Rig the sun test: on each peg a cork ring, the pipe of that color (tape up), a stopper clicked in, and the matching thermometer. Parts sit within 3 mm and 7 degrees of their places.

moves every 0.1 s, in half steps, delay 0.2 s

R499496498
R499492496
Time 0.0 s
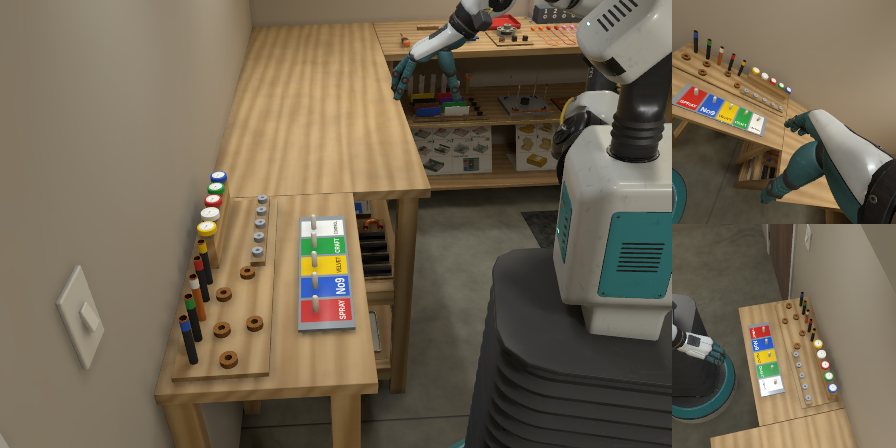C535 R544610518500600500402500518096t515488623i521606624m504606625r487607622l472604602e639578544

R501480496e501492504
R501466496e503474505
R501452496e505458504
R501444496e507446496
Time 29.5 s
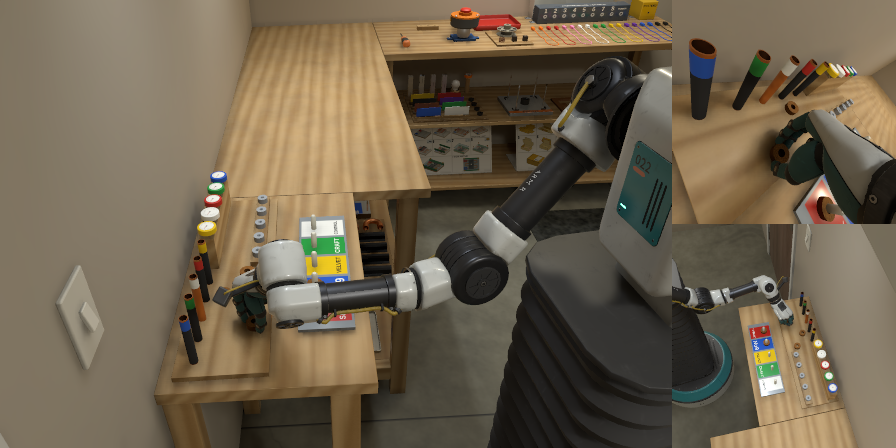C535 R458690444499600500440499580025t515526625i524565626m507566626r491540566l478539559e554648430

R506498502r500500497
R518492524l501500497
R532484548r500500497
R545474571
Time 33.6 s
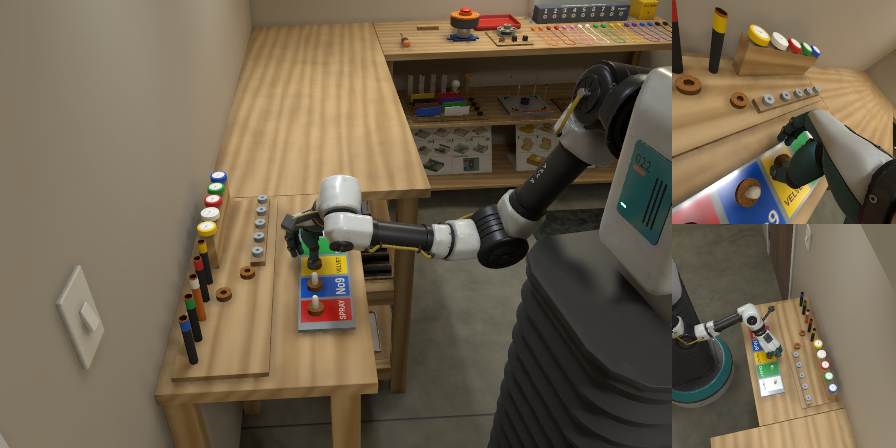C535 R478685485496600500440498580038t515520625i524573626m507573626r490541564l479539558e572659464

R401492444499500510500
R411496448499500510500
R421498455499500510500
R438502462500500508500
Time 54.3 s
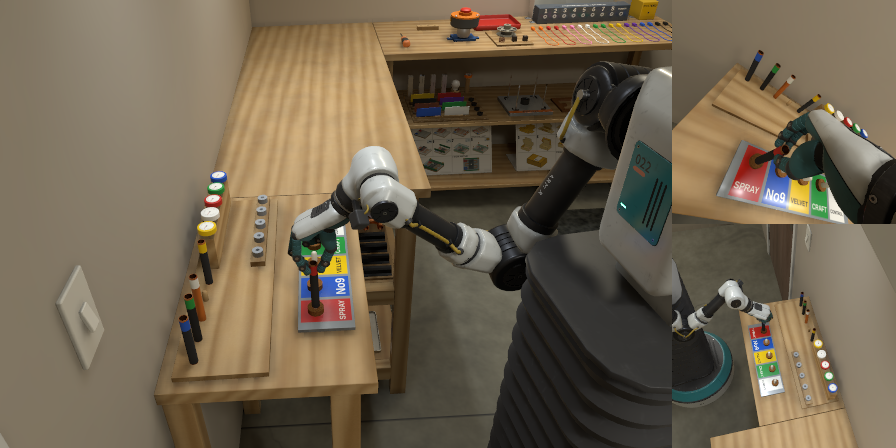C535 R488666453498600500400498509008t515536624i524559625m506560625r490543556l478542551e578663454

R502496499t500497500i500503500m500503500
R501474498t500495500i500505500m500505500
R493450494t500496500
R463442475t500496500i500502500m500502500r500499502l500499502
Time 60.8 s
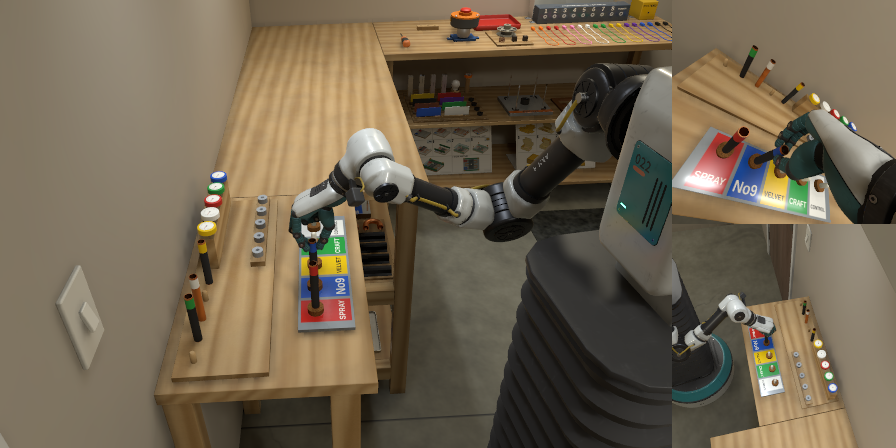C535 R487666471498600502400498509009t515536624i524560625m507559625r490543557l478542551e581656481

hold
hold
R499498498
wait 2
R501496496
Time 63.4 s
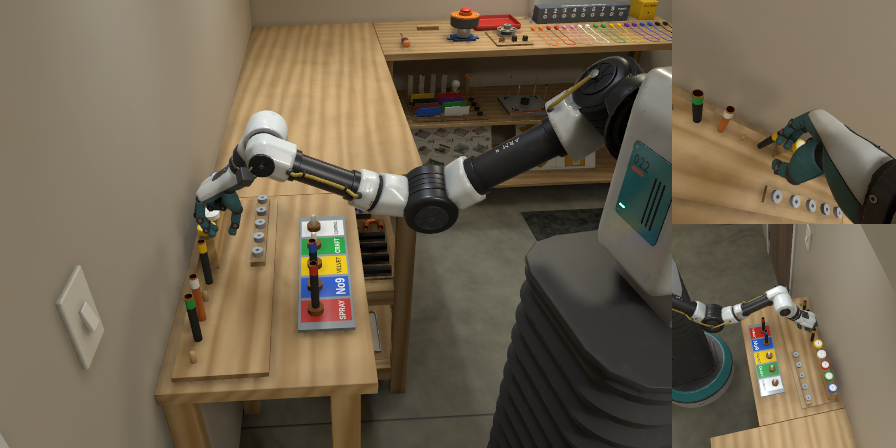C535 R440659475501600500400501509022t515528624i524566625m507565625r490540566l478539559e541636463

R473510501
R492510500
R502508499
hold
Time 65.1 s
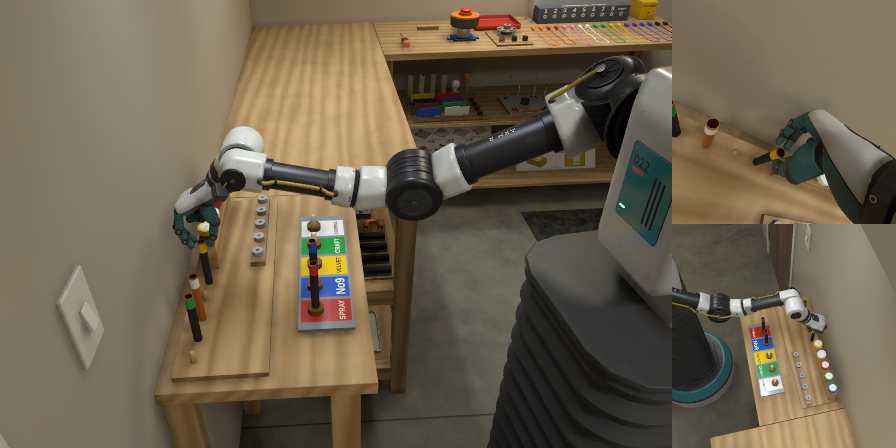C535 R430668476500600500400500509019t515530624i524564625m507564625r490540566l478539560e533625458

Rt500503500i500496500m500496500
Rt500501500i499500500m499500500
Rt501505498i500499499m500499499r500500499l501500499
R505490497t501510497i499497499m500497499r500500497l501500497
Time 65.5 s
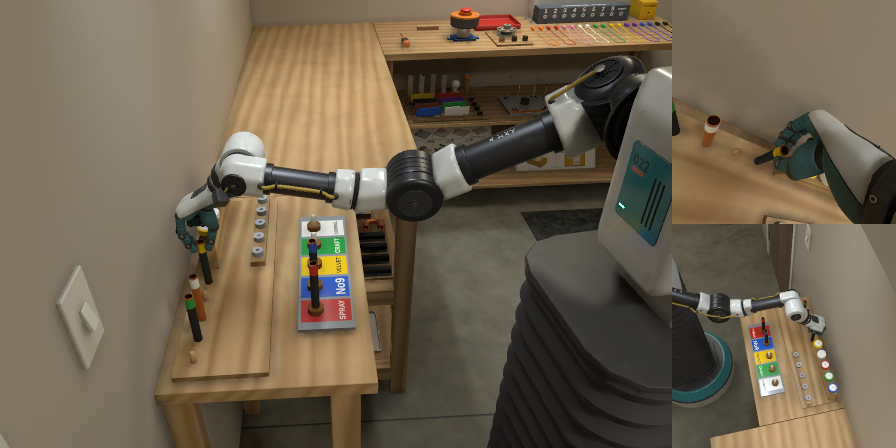C535 R430669476499600500400499509011t515534625i524560625m507559625r490540566l478539560e533626458

R505458497m500497499
R508426500i499495499m500496499r500500497
R529418506i499494498r500500497l501500498
R559436512m500496498l501500498
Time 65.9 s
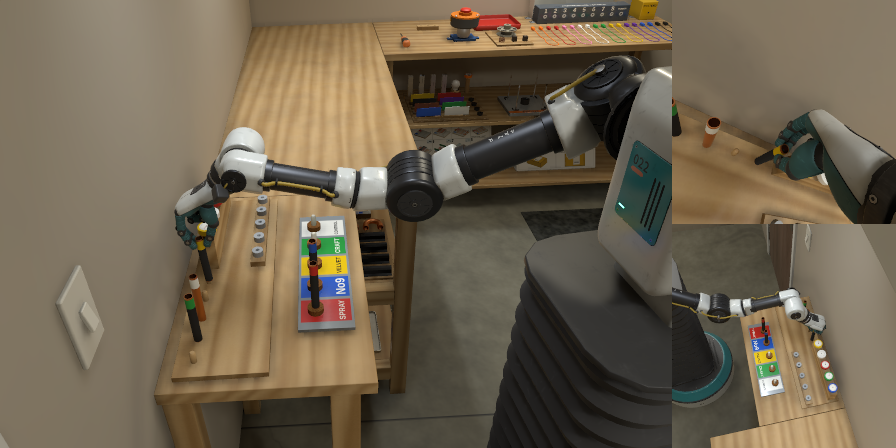C535 R431664476499600500400499509008t515537624i524561625m506559625r490540563l479539557e533626458

R584456519r500500497l500500498
R597466523r500500497l500500498
R609480526
R613488525r500501497l500501498
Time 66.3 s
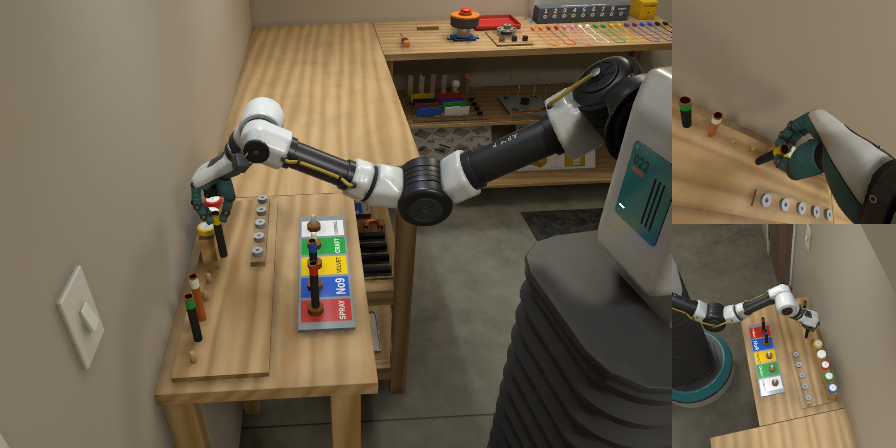C535 R443653479499600501400499509008t515536624i524560625m506558624r491540560l479540555e539633464

R611496525
R611502525500500500500
R603510524r499501499l500501499
R594514522
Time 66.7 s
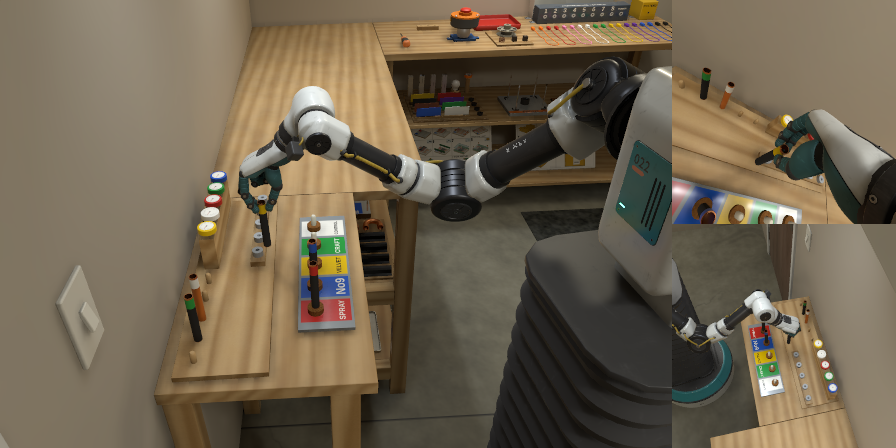C535 R465651484498600501400498509008t515536624i524560625m506558624r491541557l479540552e556643481

R578518518
R559518510r500501499l500501499
R538518504
R517516498
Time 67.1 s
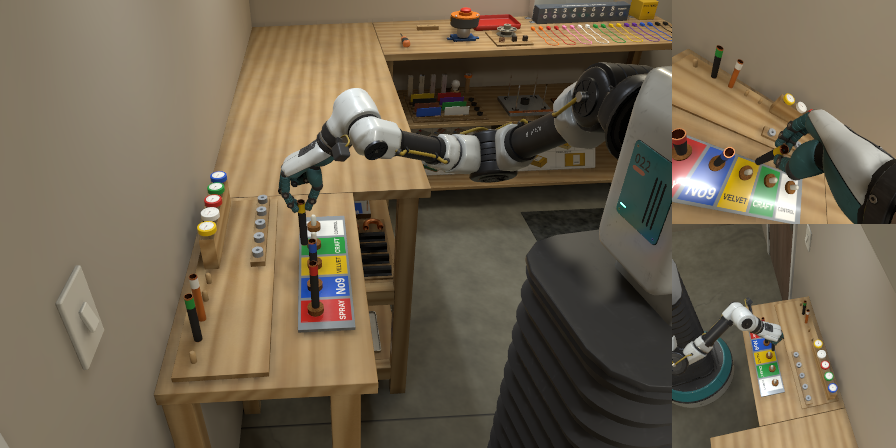C535 R483655489498600501400498509008t515536624i524560625m506558624r490542557l478541552e578638505

R503512497
hold
hold
hold
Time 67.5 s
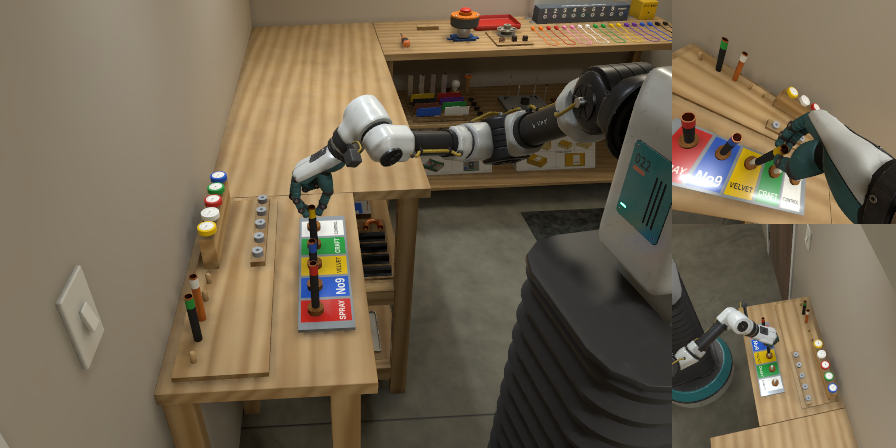C535 R486658489498600501400498509008t515536624i524560625m506558624r490542556l478542551e585632512

hold
hold
R499496498
R497496497
R497498497
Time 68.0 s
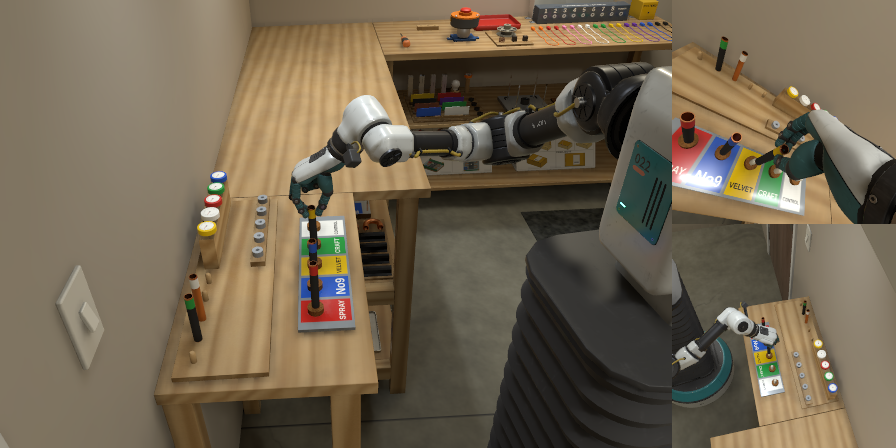C535 R486658489499600501400499509008t515536624i524560625m506558624r490542556l478542551e585632512

hold
hold
hold
R502498494
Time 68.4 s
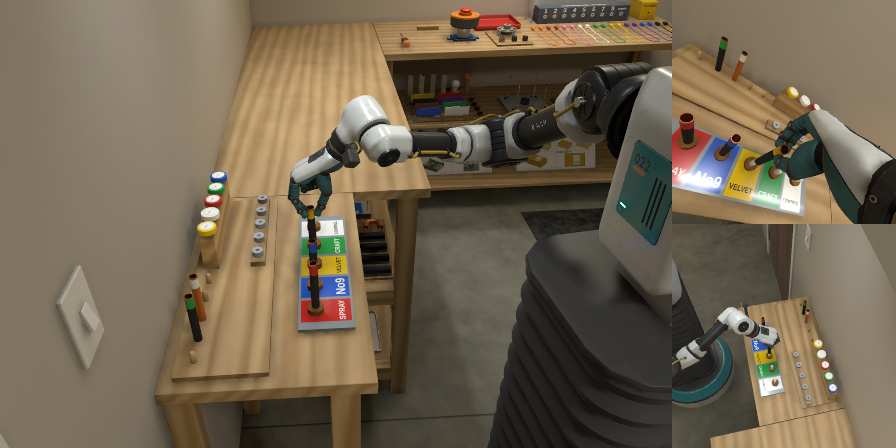C535 R486658489499600501400499509008t515536624i524560625m506558624r490542556l478542551e584633511

R503500490
R503502490
R500504494
R499510496
R501516498
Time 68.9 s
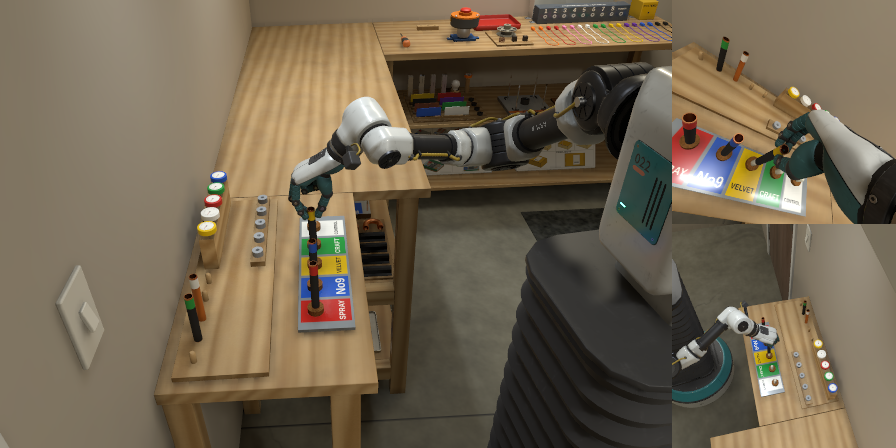C535 R486659488499600501400498509008t515536624i524560625m506558624r490542556l478542551e584635510

R501520502498500501500
R503522505495500503500
R503518503495500503500
R502512499
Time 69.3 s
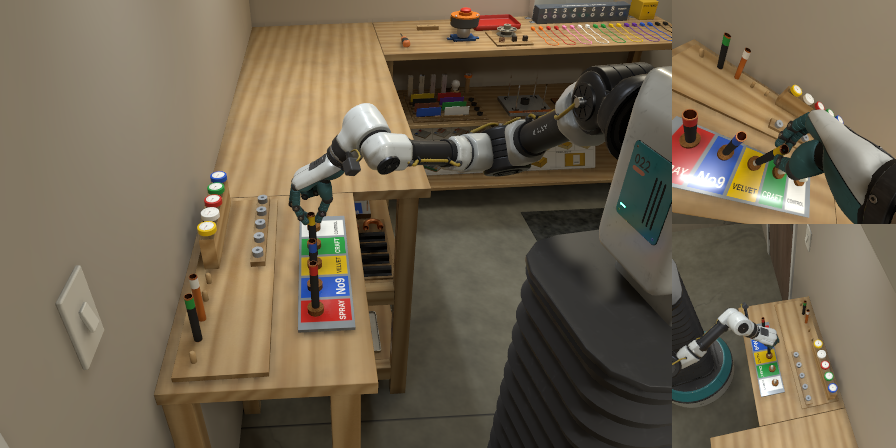C535 R486662488498600500400498509008t515536624i524560625m506558624r490542556l478542551e585636509

R501506496
hold
hold
hold
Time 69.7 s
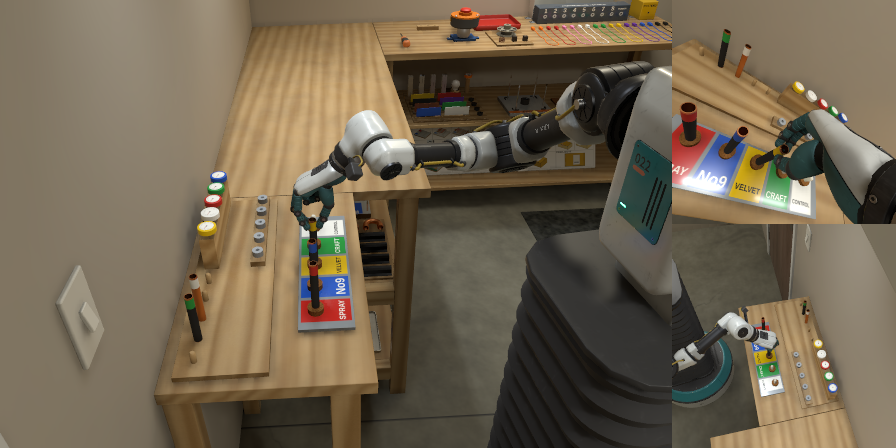C535 R486666489497600498400497509008t515536624i524560625m506558624r490542556l478542551e588636510

R501500498t500504499i500497499m500499500
R501502498t500499500i500499500m500499500
R501502498502500499500t500498500i500502500m500502500
R499494498505500495500t500496500i500505500m500504500
R499472496t500496500i500505500m500505500
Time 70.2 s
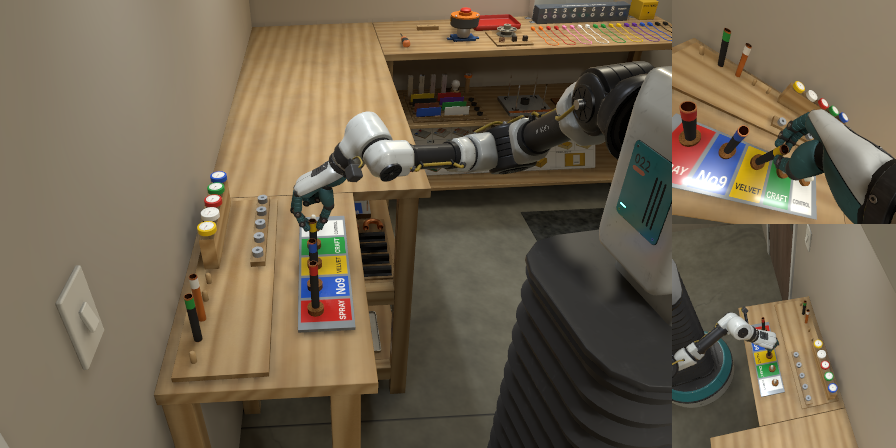C535 R486666489497600498400497509009t515535624i524560625m506559625r490542556l478542551e588636510

R496450493t500496500
R478450475t500497500i500501500m500503500r500498503l500500503
R457464455t500498500r500498506l501498505
R441476436t500498500r500499505l501497506
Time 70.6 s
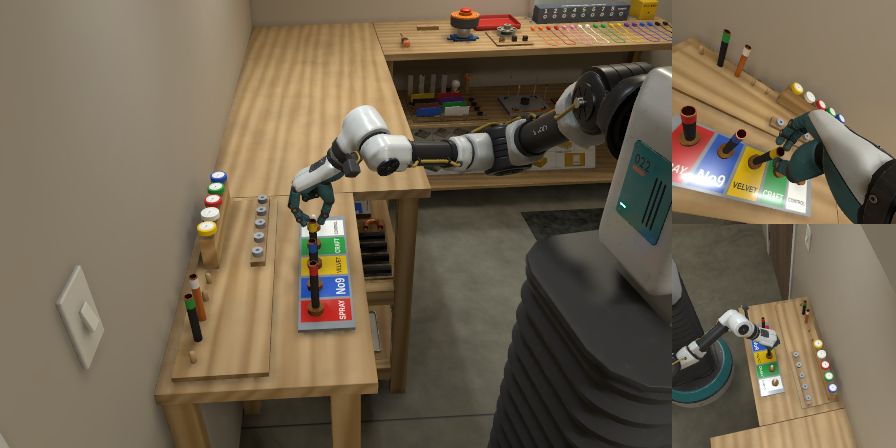C535 R486662488499600500400499509018t515531624i524565625m506563625r490542556l478542551e585636509

R428480424r500500503l500499503
R420486415r500500502l500500502
R417492411r500500502l500500502
R420498414r500500502
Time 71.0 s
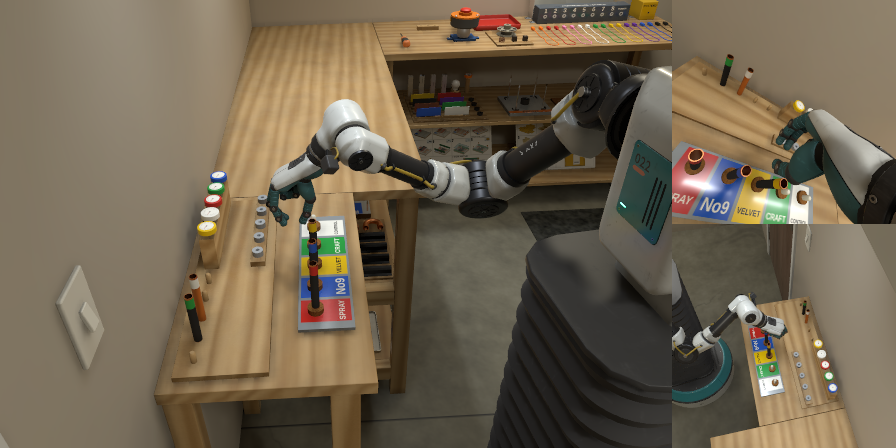C535 R475656478499600500400499509021t515529624i524565625m506565625r490541562l479540557e568649485

R420502414r500500502
R420506415r500500502l500500501
R420508415r500500502
R422510416
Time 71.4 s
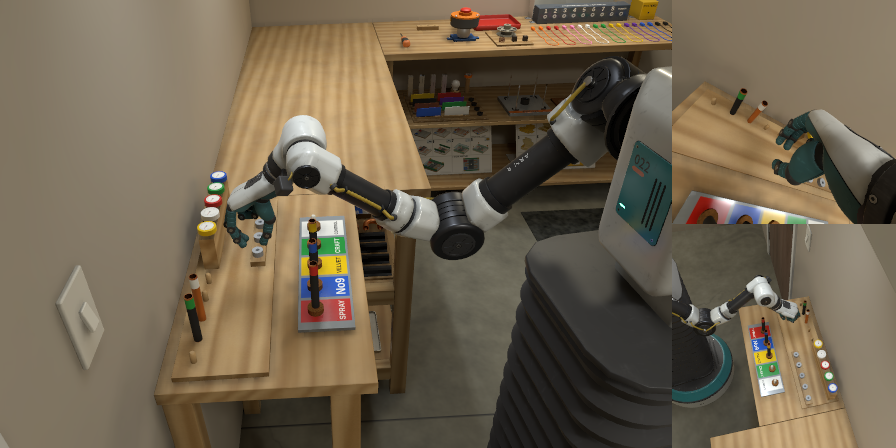C535 R457656460500600500400500509022t515528624i524565625m506565625r490540564l478540558e551647456

R428512424l501499501
R437512435
R452510449
R465508463
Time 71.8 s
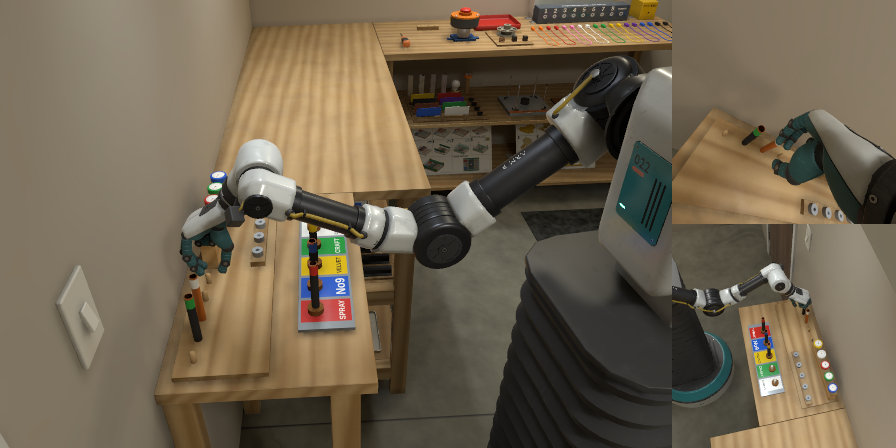C535 R441658443500600500400500508022t515528624i524565625m506565625r490540566l478540559e540637440

R482510483
R495510495
R504508501
hold
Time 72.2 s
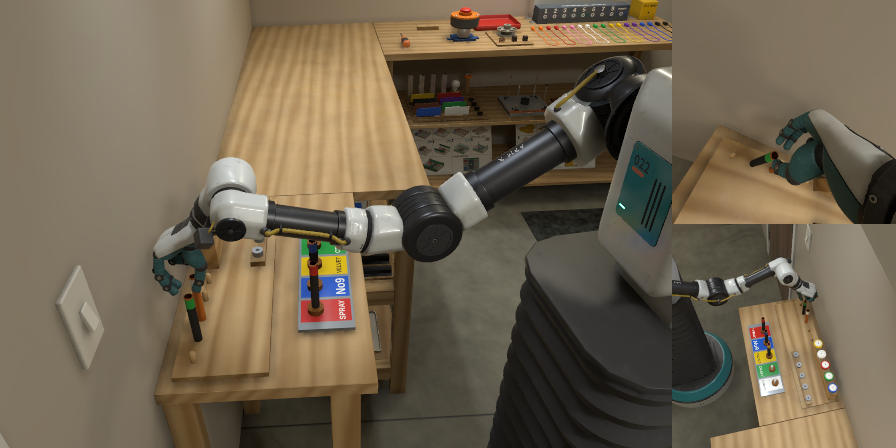C535 R433661435500600500400500509022t515528624i524565625m506565625r490540566l479539560e535629434

hold
hold
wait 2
R504496499
hold
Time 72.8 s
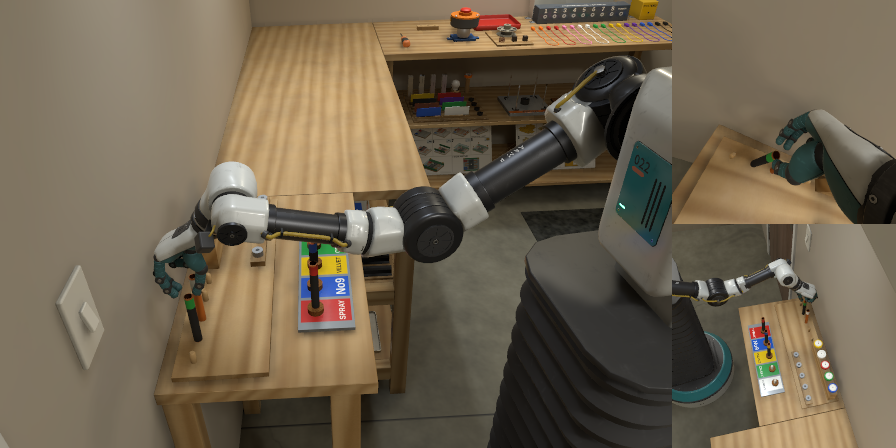C535 R433662435499600500400499509022t515528624i524565625m506565625r490540566l479539560e536629434

R504496499
hold
hold
R502516499
R502536499t500504500i500496500m500496500
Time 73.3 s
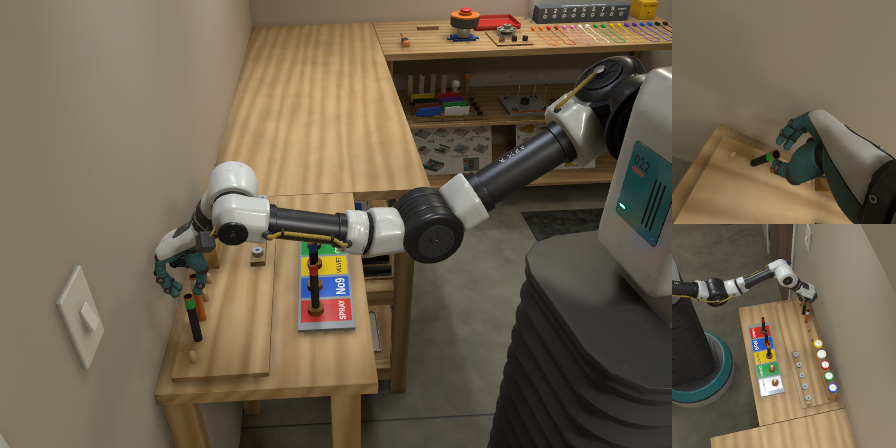C535 R433662435499600500400499509022t515528624i524565625m506565625r490540566l479539560e536630434

R504536499
R502516501t500504500i500496500
Rt500504500i500496500m500496500
Rt500504500i500496500
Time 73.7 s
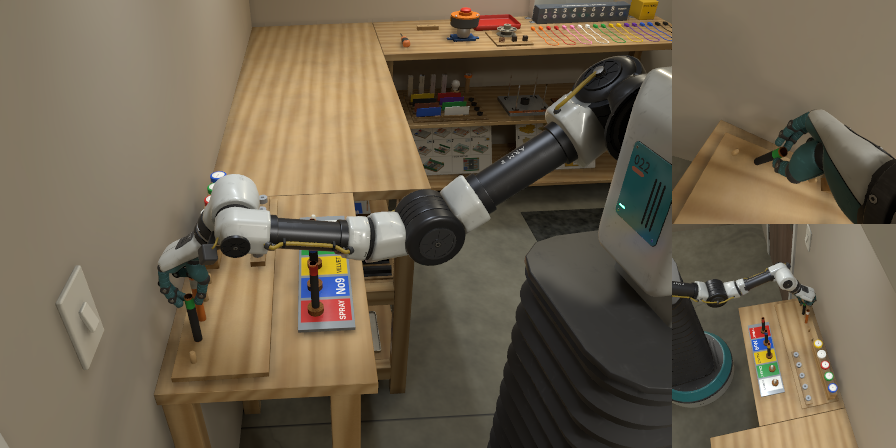C535 R433668435499600500400499509015t515532624i524562625m506561625r490540566l479539560e537631435

R503496497t500501500i499500500m500500501
Rt501505498i499498499m500499499r500500499l500501498
Rt501509497i499496499m500497499r500500497l500500497
Rl501500497
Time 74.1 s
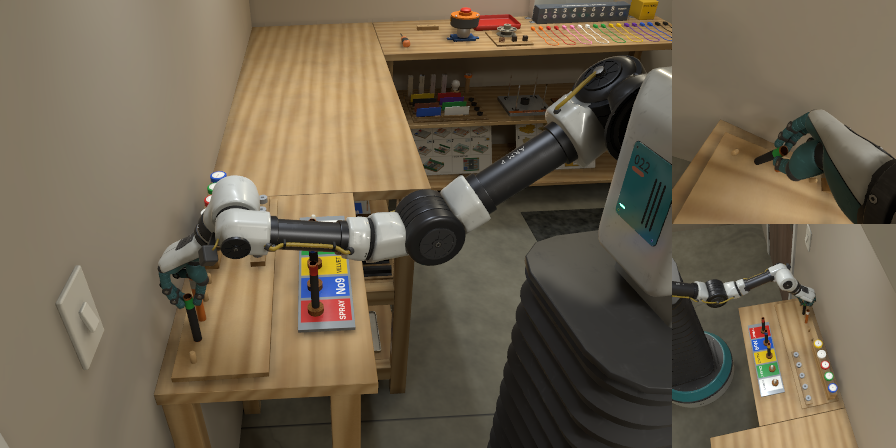C535 R433669435499600500400499509011t515534624i524560625m506559625r490540566l479539560e537631435

R502476499i499495499r500500497l501500497
R502440499i499494498m499497499r500500497
R516422517500502500500t501508498m499496498l500500498
R543438553500506500500r500500497l500500498
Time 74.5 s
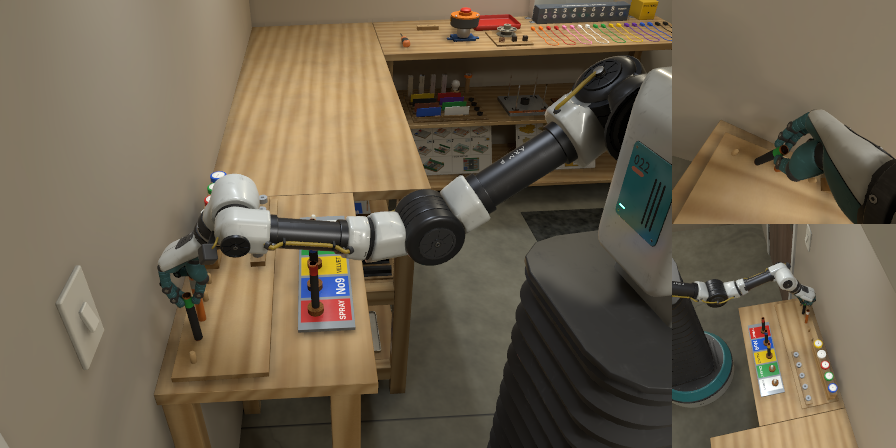C535 R433666435499600500400499509009t515536624i524559626m507558625r490540562l479539556e537631435

R566462585500510500500
R573474597500510500500m500498499r500501497l500501498
R571480596500510500500
R571486596501510498500
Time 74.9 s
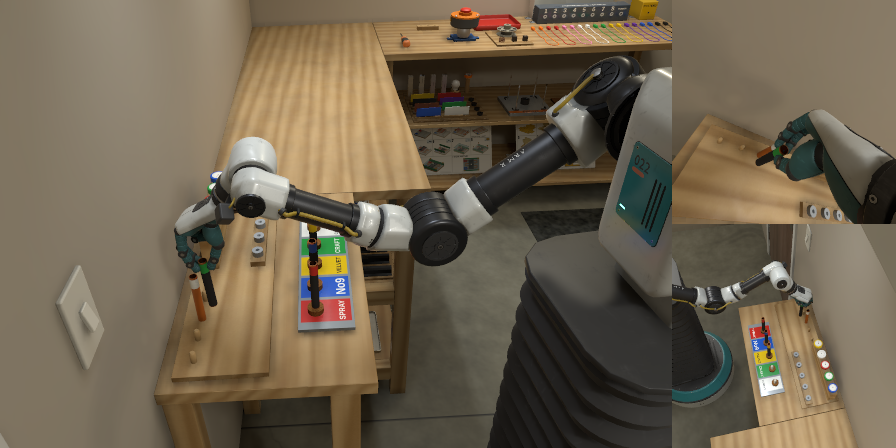C535 R442655447499600500401499514008t515536624i524559625m506557624r490540559l479539554e539636440

R571490594501512498500r499501498l500501498
R571492594500512500500
R573496595500512500500
R571498594500510500500
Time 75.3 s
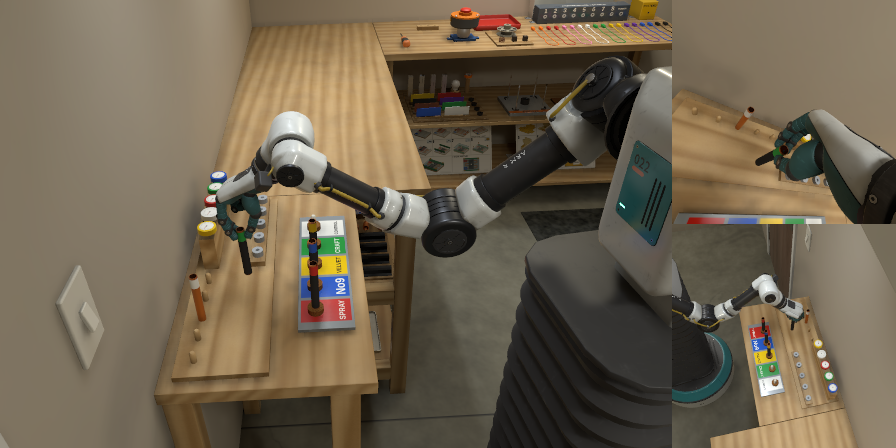C535 R456653467499600500402499521008t515536624i524559625m506557624r490541557l479541552e548644456

R573502597500510500500r500502499l500501500
R571502596500510500500
R568504591501510498500
R561504581500510500500
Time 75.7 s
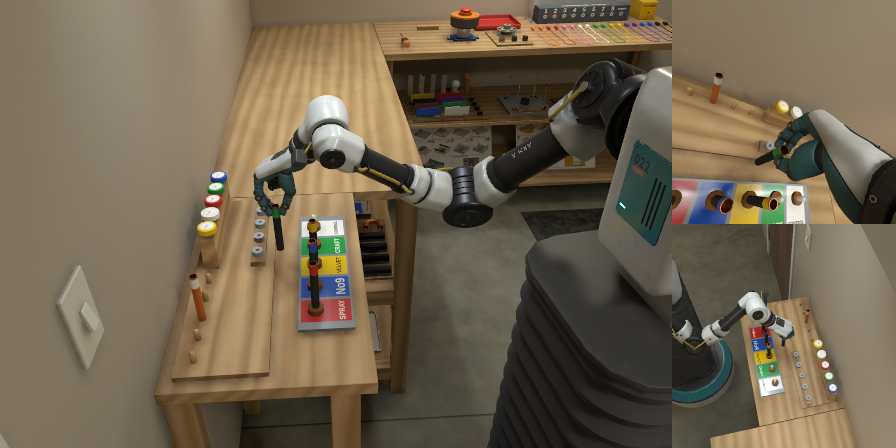C535 R470654487498600500404498529008t515536624i524559625m506557624r490542556l478542551e562647481

R552504566500508500500
R542502551500506500500
R526504532500504500500
R511508513
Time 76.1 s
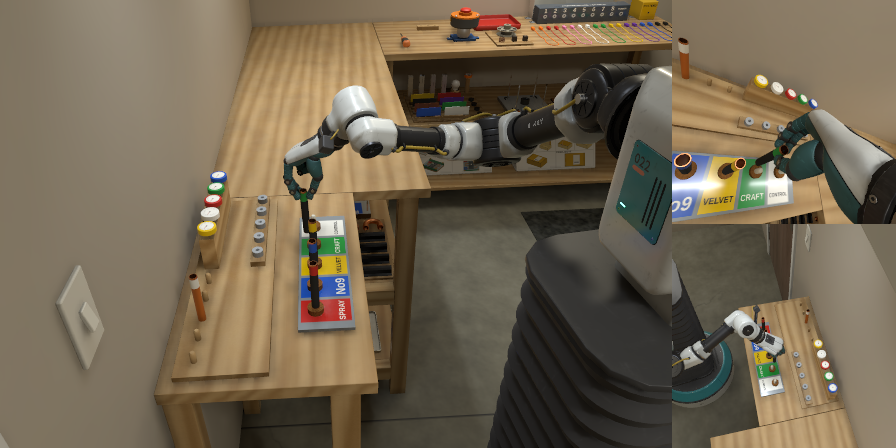C535 R482656503498600500406498534008t515536624i524559625m506557624r490543556l478542551e581632511

R502508501
R499504498
hold
hold
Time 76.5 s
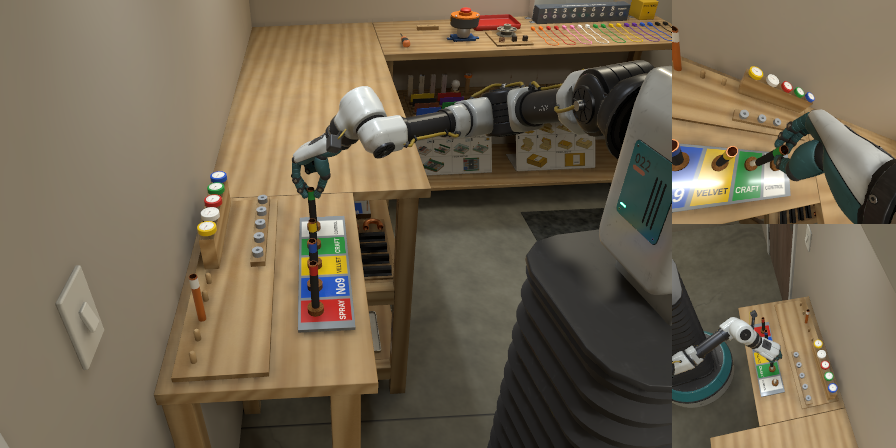C535 R485658506498600500407498536008t515536624i524559625m506557624r490543556l478542551e586620520

Rt500508498i498494498m500499500
hold
R499496498
R497496497
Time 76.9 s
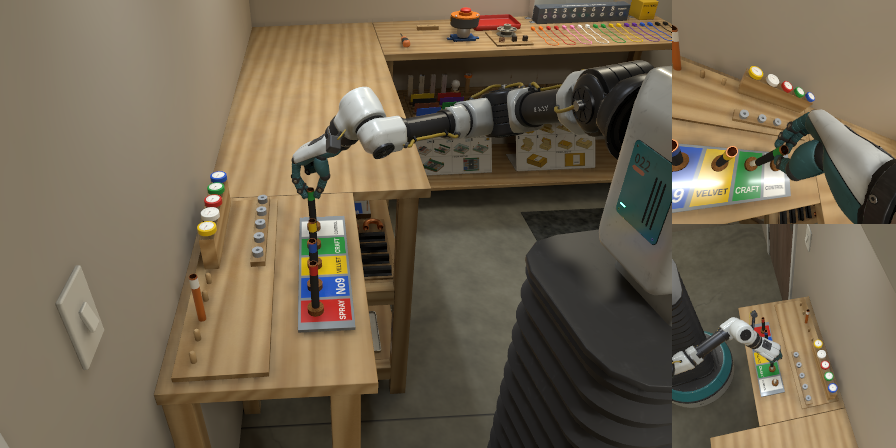C535 R485658506498600500407498536008t514536624i524559625m506558624r490543556l478542551e586620520

hold
hold
hold
R501502496
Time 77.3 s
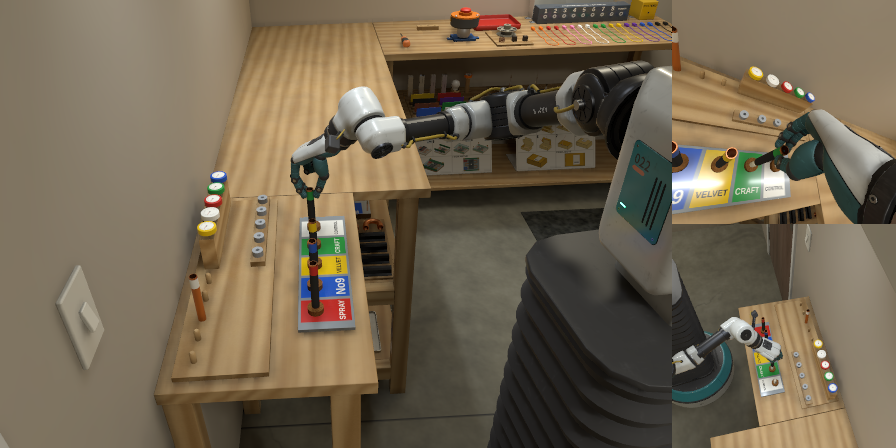C535 R484658506498600500407498536008t513536624i523559625m506558625r490543556l478542551e586622519

R501508496
R501514496
R501518496
R503520497
R502522499501500502500
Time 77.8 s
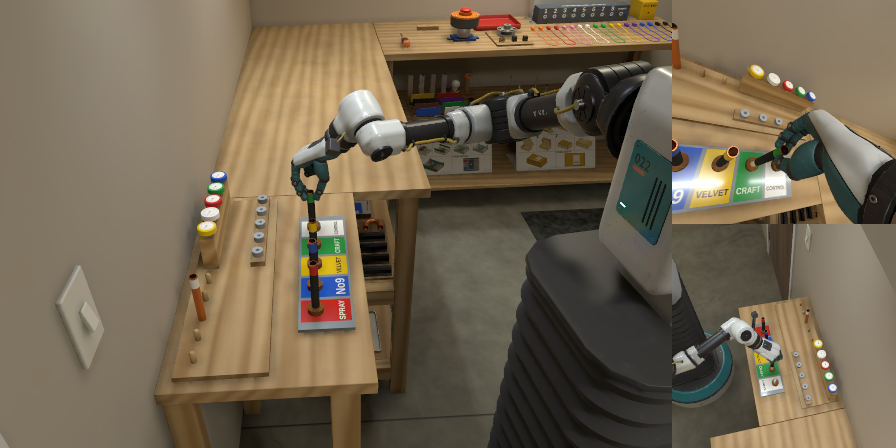C535 R485660506498600500407498536008t513536624i523559625m506558625r490543556l478542551e586624518

R502518499t502508498
R503514497499500502500
R501506496
hold
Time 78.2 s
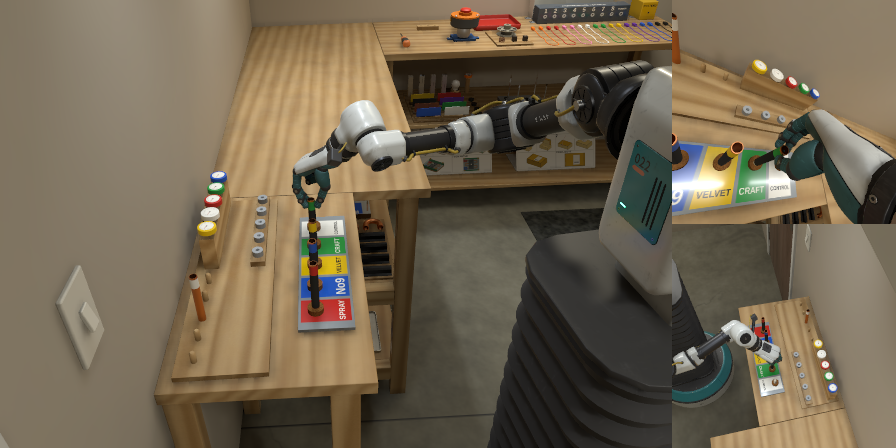C535 R485665506497600501407497536008t513536624i523559625m506558625r490543556l478542551e588628516

hold
hold
R501500498t501504499i500497499
R501502498t500500499i500499500m500499500
R501502498501500498500t500498500i500502500m500502500
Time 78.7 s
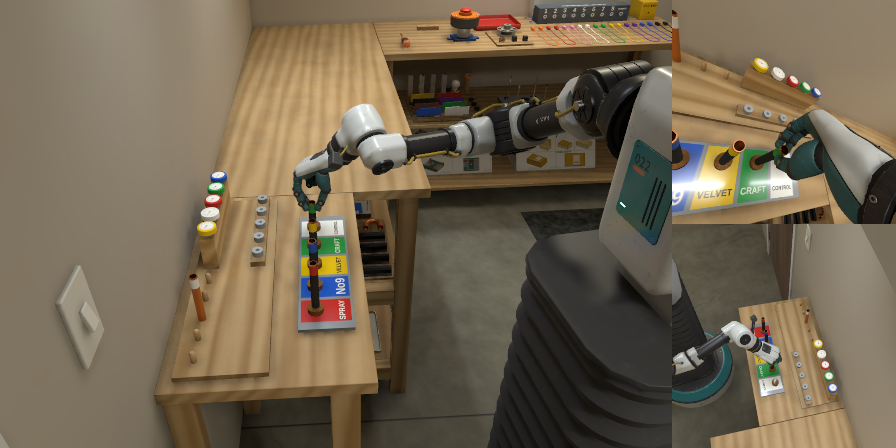C535 R485666506497600500407497536008t514536624i523559625m506558625r490543556l478542551e588629515

R499496498499500496500t500496500i499505500m500505500
R499472498499500496500t501494500i500507500m500507500r500499502l500499501
R497448495t501494500m500507500r500496503l501498505
R481442478t501496500i501502500m500503500r500499505l500499503
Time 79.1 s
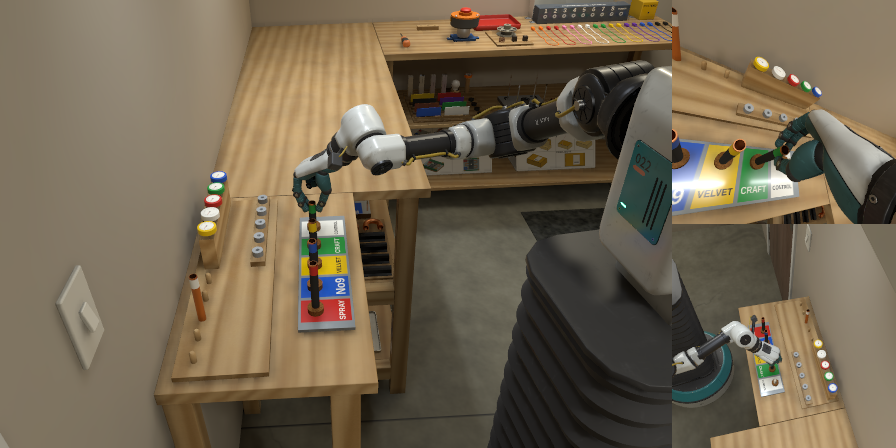C535 R485666506498600500407498536012t514533624i523561625m506560625r490543556l478542551e587630515

R462452456t501499500r500499503l501498505
R445466435i500499500r500501505l501499504
R433478426r500499505
R429488420r500499505
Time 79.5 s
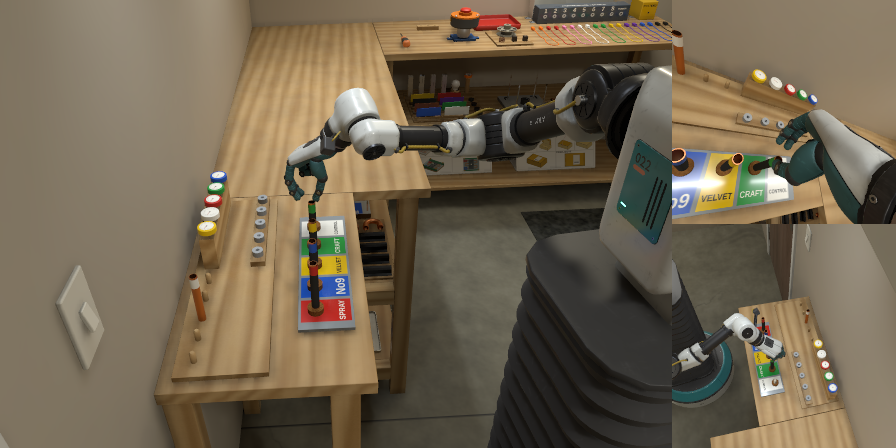C535 R481657502499600500407499536023t515528624i524566625m506566625r490541560l478540555e580633510

R429492418r500500502l500500502
R429494418m501500501r500500501l500500501
R431498419
R431502419
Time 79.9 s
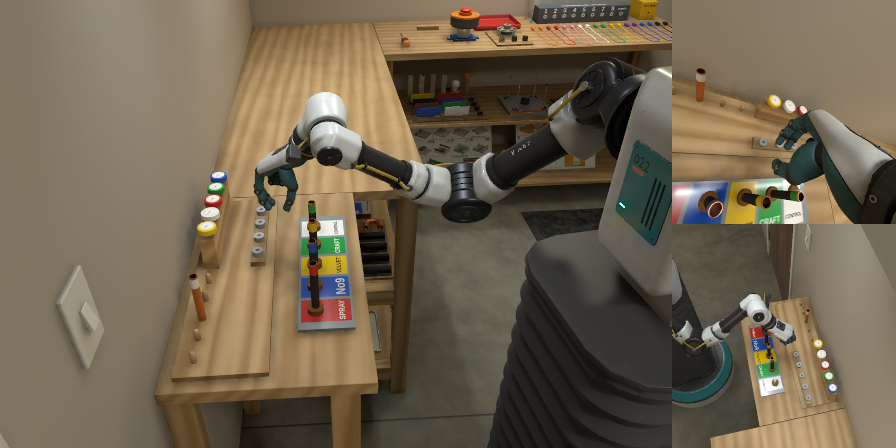C535 R467654487500600499407500536022t515528624i524565625m506565625r490540565l479539559e559646480

R429504418
R431506421
R431510421
R436514424
